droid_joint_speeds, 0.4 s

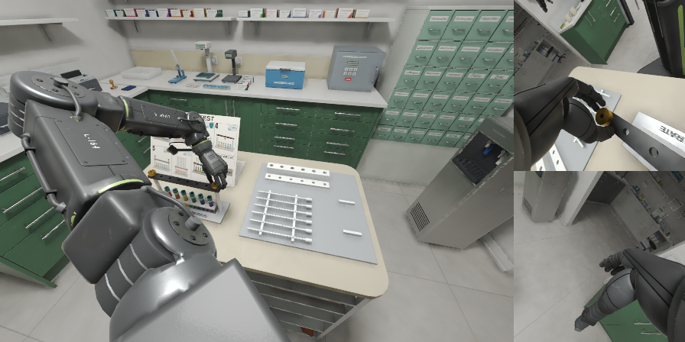R joints 4 123 5 133 83 -64 82, 416 -339 1178, 0 0 -100, 88 -48 0, 81, tips 13 -10 103, 18 89 104, 3 90 105, -11 90 102, -24 88 86. L joints 37 116 -70 99 -32 70 66, 253 507 1020, -1 0 -100, -21 98 0, 33, tips 12 -17 104, 20 -62 106, 5 -62 106, -8 -34 53, -18 -33 49. Torso joints 784. Base. Head 54 41. Camera 102 69 1463, 45 61 -66, 80 -59 0

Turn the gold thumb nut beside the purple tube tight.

[-0.01, 0.00, 0.00, 0.00, 0.00, 0.00, 0.00, 0.00, 0.000, 0.000, 0.000, 0.000, 0.000, 0.000, 0.000, 0.000, 0.000, 0.000, 0.000, 0.000, 0.000, 0.000, 0.000, -0.03, 0.50, -0.36, 0.63, 0.58, -1.39, 0.91, 0.59, 0.000, 0.000, 0.000, 0.000, 0.000, 0.000, 0.000, 0.000, 0.000, 0.000, 0.000, 0.005, 0.000, 0.000, 0.000, 0.000, 0.000, 0.000, 0.000, 0.00, 0.00]
